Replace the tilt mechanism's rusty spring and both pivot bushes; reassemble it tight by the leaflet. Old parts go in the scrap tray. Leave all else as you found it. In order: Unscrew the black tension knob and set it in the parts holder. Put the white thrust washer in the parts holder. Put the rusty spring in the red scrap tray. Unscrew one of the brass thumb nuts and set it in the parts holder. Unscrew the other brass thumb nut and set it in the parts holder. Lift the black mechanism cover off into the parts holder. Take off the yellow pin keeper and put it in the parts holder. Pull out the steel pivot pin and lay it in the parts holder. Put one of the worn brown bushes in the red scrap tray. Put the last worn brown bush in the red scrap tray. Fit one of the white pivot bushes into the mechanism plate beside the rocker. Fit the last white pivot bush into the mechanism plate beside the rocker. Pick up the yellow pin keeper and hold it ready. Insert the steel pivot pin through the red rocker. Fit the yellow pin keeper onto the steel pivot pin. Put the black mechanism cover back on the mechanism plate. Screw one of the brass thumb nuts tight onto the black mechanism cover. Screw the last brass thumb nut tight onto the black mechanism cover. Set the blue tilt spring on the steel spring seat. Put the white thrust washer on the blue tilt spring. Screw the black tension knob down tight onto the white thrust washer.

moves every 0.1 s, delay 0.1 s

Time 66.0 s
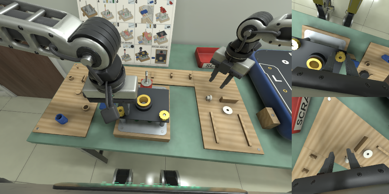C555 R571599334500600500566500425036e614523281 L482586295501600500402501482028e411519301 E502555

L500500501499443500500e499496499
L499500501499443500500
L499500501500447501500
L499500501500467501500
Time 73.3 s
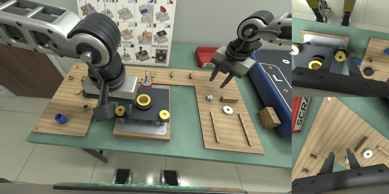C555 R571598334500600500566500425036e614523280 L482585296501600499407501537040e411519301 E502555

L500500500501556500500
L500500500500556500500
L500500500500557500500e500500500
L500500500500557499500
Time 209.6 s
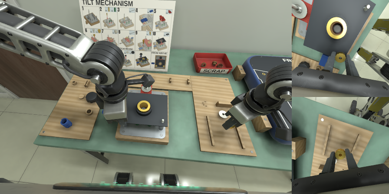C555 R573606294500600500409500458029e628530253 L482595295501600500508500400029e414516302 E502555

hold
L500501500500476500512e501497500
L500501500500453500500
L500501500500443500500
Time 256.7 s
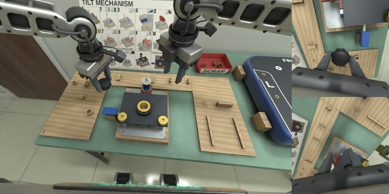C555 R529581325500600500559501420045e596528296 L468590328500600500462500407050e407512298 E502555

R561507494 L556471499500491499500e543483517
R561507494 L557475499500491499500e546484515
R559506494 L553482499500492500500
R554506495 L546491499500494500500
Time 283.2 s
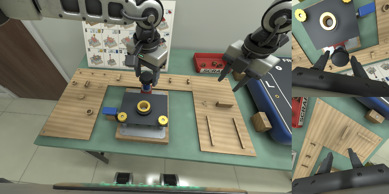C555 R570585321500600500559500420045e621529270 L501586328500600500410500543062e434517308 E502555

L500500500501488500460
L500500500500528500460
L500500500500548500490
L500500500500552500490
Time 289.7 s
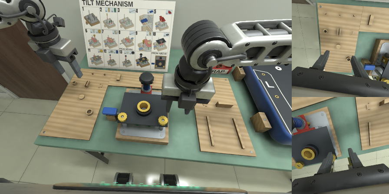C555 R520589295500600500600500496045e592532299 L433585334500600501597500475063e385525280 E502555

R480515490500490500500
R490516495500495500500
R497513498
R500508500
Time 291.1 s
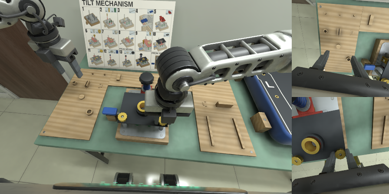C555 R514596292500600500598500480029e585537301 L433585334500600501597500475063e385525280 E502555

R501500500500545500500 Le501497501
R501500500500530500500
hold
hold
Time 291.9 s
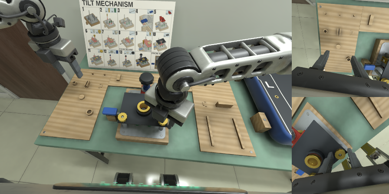C555 R514596292500600500580500441041e586538301 L433586334500600501597500474063e385525280 E502555

hold
R500497500
R500492500
R505487501
R513483503
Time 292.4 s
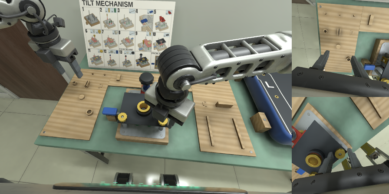C555 R514594292500600500581500441041e587536301 L433586334500600501597500475063e385525280 E502555

R525484506
R539488509
R550492511
R555495512
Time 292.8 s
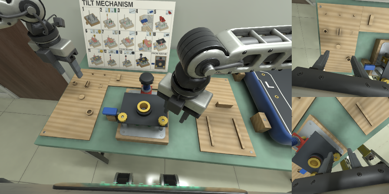C555 R527588295500600501581501441041e603533291 L433586334501600501597500475063e385525280 E502555

R557497513
R558498513
R556498512
R551498511
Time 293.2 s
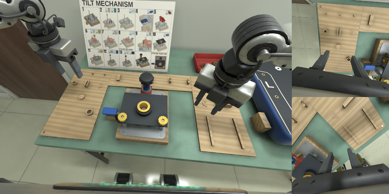C555 R552586301499600500581501441041e621531271 L433586334501600501597500475063e385525280 E502555

R541498510
R529499507
R516499504
R506500501
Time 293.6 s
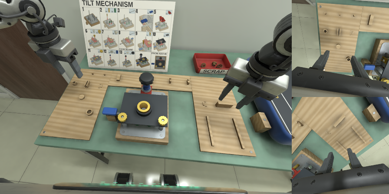C555 R568586304499600500581501441041e626531261 L433586334500600501597500475063e385525280 E502555

R501500500
R500500500
hold
hold
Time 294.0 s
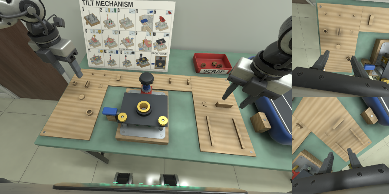C555 R568586305500600500581500441041e626531260 L433586334500600501597500475063e385525280 E502555

hold
hold
hold
hold
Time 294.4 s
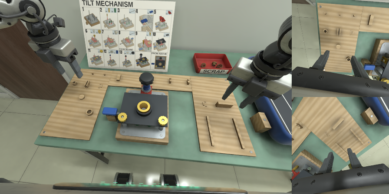C555 R568586305500600500581500441041e626531261 L433586334500600501597500475063e385525280 E502555

hold
hold
hold
hold
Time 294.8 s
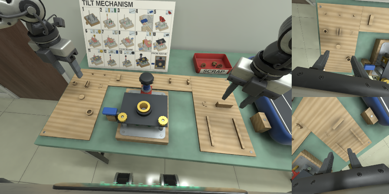C555 R568586305500600500581500441041e626531261 L433586334500600501597500475063e385525280 E502555

done
